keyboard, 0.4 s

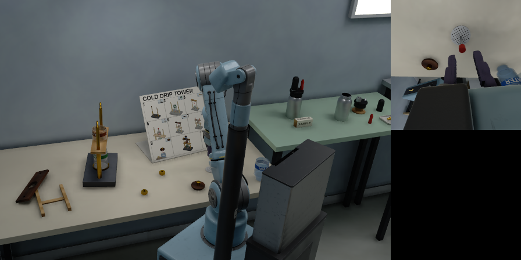R 134 1069 1724, 1 100 0, 81 -1 58, 30. Base. Camera 1159, 3 49 87, 100 -6 0

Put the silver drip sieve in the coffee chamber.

> d2 f24 w4
